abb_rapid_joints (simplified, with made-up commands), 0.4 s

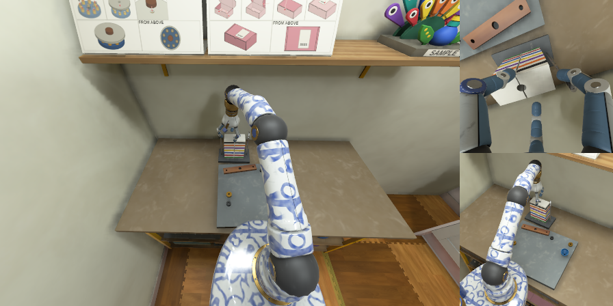R joints -8 51 12 55 -7 70 -24, 662 163 196, 6 7 -100, 74 67 9, 73, tips 0 -45 147, 38 22 146, -39 23 147. Torso joints 575. Base. Camera 18 153 776, 66 1 -75, 1 -100 0
MoveAbsJ [-8.3,51.4,12.4,54.8,-7.2,70.4,-24.0], v10, fine, tool0;
g_MoveTo 73.4;
Set_thumb [0.0,-45.2,146.9];
Set_index [38.0,22.5,146.2];
Set_middle [-38.6,22.8,146.7];
Set_torso [574.5];
Set_base [0.0,0.0,0.0];

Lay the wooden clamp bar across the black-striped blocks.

MoveAbsJ [-6.2,38.9,10.2,68.3,-4.3,69.7,-13.2], v200, fine, tool0;
g_MoveTo 61.6;
Set_thumb [0.0,-37.7,145.9];
Set_index [30.6,18.2,145.9];
Set_middle [-31.2,18.4,145.7];
